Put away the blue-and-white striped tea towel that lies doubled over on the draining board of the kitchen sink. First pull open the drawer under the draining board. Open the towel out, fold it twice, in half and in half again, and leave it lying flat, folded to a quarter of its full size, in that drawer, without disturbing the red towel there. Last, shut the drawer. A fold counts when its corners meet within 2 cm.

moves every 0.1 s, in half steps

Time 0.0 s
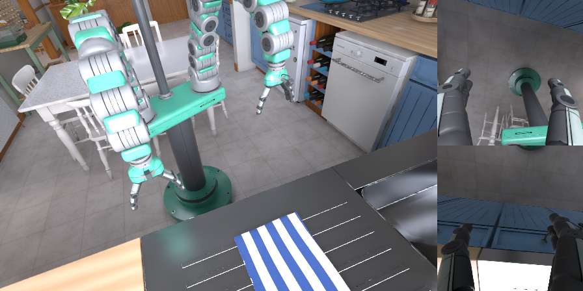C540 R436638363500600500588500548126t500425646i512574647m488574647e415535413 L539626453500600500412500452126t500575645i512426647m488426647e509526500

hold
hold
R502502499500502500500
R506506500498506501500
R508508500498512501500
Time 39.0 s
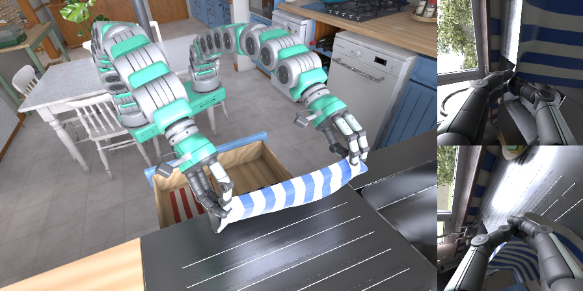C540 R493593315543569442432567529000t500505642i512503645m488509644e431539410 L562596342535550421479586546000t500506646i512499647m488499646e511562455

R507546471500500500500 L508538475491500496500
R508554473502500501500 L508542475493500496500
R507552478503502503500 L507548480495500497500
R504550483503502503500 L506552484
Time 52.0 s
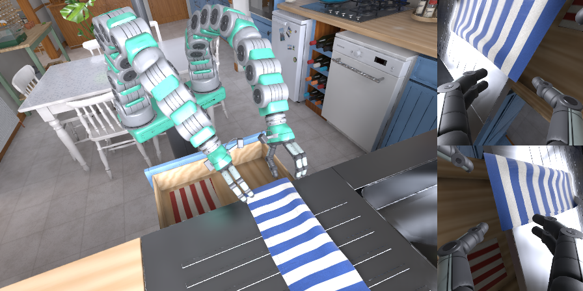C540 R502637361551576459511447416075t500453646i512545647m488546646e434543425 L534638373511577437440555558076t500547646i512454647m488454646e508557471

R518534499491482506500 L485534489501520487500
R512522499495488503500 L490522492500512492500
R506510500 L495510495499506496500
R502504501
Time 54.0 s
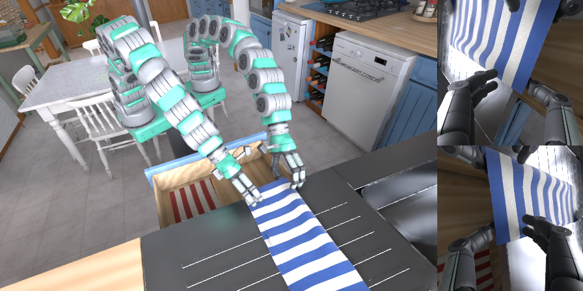C540 R507640357553575461521443420039t500472646i512528647m488528646e436548419 L534641367509576436450559563040t500529646i512472647m488472646e507563466

R497494505t500505500i500495500m500495500 L497496505t500494500i500505500m500505500
R499496504t500505500i500495500m500495500 L498498507t500494500i500505500m500504500
R500496506t500505500i500495500m500495500 L498498507t500494500i500505500m500504500
R500494506t500505500i500495500m500495500 L497496505t500494500i500505500m500504500
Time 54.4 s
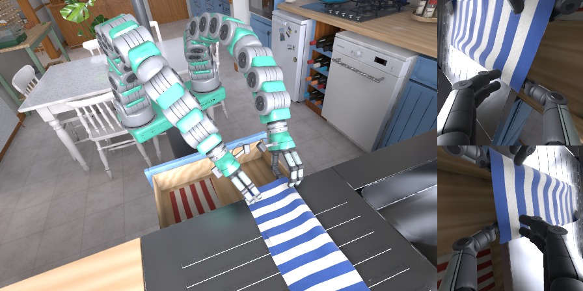C540 R507640358553575461521443420027t500478646i512522647m488522646e436547420 L534640368510576436450559563027t500522646i512478647m488477646e507562467

R499494504t500505500i500495500m500496500 L499496504t500494500i500505500m500504500
R499496504t500505500i500495500m500496500 L500496506t500494500i500505500m500504500
R497496505t500505500i500495500m500495500 L498496507t500494500i500505500m500504500
R497496505t500505500i500494500 L497494505t500494500i500505500m500504500
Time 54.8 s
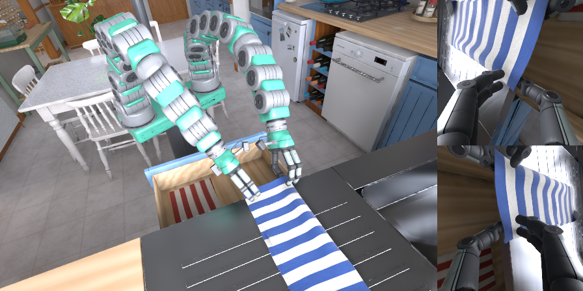C540 R506638359553575461521443420016t500484646i512516647m488517646e436546422 L533639369509577436450559564015t500515646i512483647m488481646e507561468

R497496505t500505500i500494500m500495500 L499494504t500494500i500505500m500504500
R500498506t500505500i500494500m500495500 L499494504t500494500i500505500m500504500
R499498504t500505500i500494500m500495500 L499496504t500494500i500506500m500504500
R499498504t500505500i500494500m500495500 L499498502t500494500i500506500m500504500
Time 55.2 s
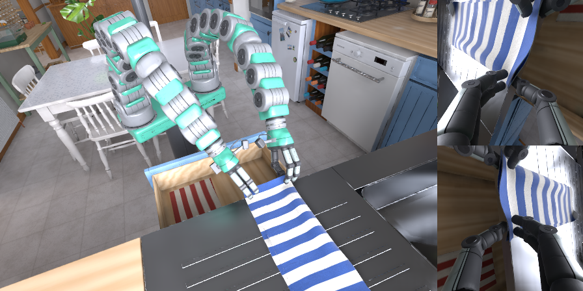C540 R506638360553575461521443420004t500490646i512509647m488512647e435545422 L533638370509577436450559563003t500508646i512489647m488486646e508559469

Rt500505500i500494500m500495500 Lt500494500i500506500m500504500
Rt500505500i500494500m500495500 L500498500t500494499i500506499m500505500
R500498500t500506500i500493499m500495500 L500496500t500495499i500507499m500505500
R500492500t500507499i500492499m500494500 L500490500t500497499i500508499m500506500
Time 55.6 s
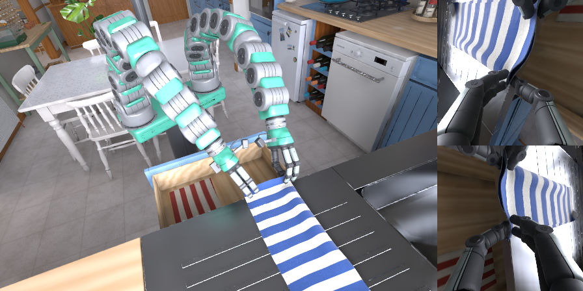C540 R506637361553575461521443420000t500492647i512507649m488509648e435545423 L533638370509577436450559564000t500506647i512491648m488488648e508559469

R500476500t500502498i500496498m500493499 L500474500i500503498m500507499
R500462500t500502498m500492499 L500462500t500497498i500502498m500508499
R500472500t500510496i500491496m500493497 L500472500m500509499
R500490500t500521491i500484493m500487493
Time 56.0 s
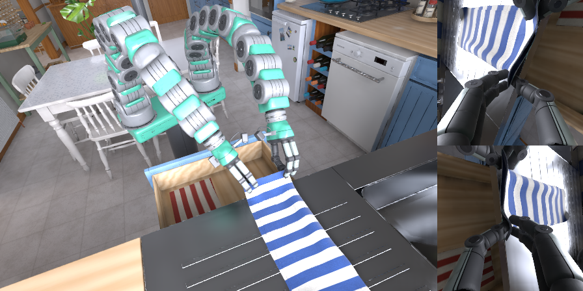C540 R506632361553575461521443420000t500492647i512506648m488506648e435541425 L533632370509577436450559564000t500508647i512491648m488491649e507556470

R500498500t500529484i500477489m500481489 Lm500509498
Rt500530482i500475487m500478488 Lt500486493i500510496m500511494
Ri500476487m500478488 Lt500476487i500517492m500518490
Lt500469481i500522488m500523486
hold
R498492501501500502500 L500490500m500523487
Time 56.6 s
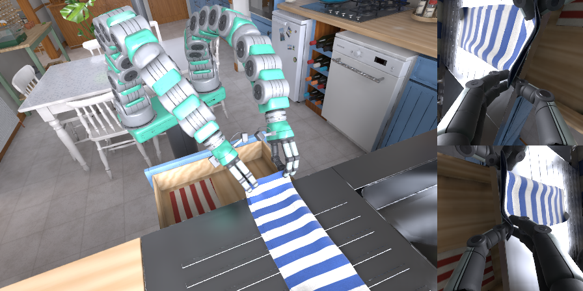C540 R506631361553575461521443420000t500495646i512505648m488506647e435541425 L533632370509577436450559564000t500507646i512493646m488492648e507556470

R497478503 L499476502502500499500
R495452503502498501500 L497452505504502501500
R493428506505498503500 L496430507507502502500
R492410510505498503500 L493410512505502505500e485462512
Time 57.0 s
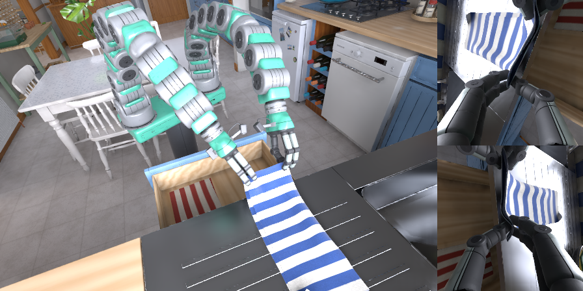C540 R505622362552577463522445419000t500495646i512505648m488506647e434535429 L532623371508578438450557565000t500507646i512493646m488492648e505550471

R489398515505498503500 L491396515505502503500
R489392519502498501500 L490390519502500501500
R490392523498500499500 L491388523498498499500
R489394528495502497500 L491392529495498497500
